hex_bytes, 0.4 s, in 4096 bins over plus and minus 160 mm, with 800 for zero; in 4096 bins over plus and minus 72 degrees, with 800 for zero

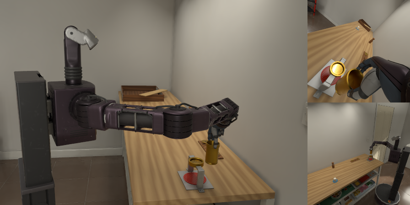R 265 421 999, 0 100 0, -3 0 100, 50, tips 13 7 105, 20 70 105, 5 69 105, -9 35 47, -18 35 42. Base. Camera 627, 1 25 97, 100 -4 0

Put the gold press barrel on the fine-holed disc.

9689727887FE8036368F0800800800800800800800800800800800800800800800800800800
